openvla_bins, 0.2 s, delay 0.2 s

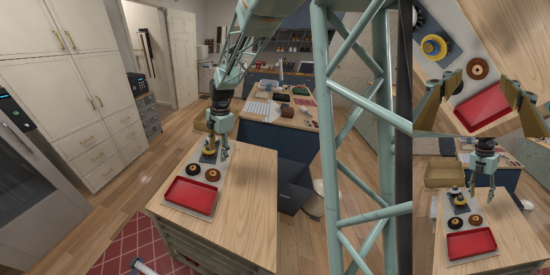R 63 80 753, 0 82 58, 51 50 -71, 94. Camera 719, 0 -81 -59

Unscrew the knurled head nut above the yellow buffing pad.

122 119 151 128 174 161 64
